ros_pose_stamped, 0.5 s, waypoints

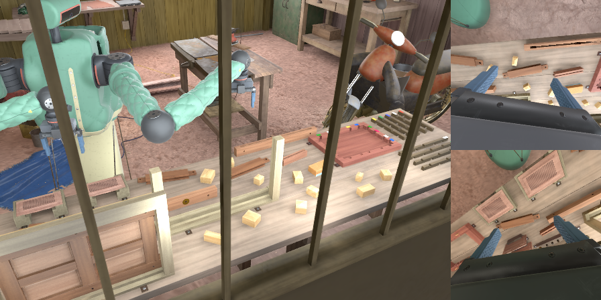R 539 74 288, 0 0 -100, 0 100 0, 110. L 247 767 284, 0 0 -100, 0 100 0, 110. Base. Camera 1789 498 1038, -84 11 -54, 13 99 0
right_pose: {position: {x: 0.5389, y: 0.0744, z: 0.2881}, orientation: {x: 0.000, y: -1.000, z: 0.000, w: 0.001}}
right_gripper: {position: 0.1100}
left_pose: {position: {x: 0.2472, y: 0.7670, z: 0.2839}, orientation: {x: 0.000, y: -1.000, z: 0.000, w: 0.001}}
left_gripper: {position: 0.1100}
base: {forward: 0.0000, left: 0.0000, turn_left: 0.000}

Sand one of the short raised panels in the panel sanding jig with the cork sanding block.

right_pose: {position: {x: 0.5380, y: 0.0770, z: 0.2886}, orientation: {x: 0.000, y: -1.000, z: 0.001, w: 0.000}}
left_pose: {position: {x: 0.2463, y: 0.7696, z: 0.2825}, orientation: {x: 0.000, y: -1.000, z: 0.000, w: 0.000}}
base: {forward: -0.0180, left: 0.0530, turn_left: 0.037}
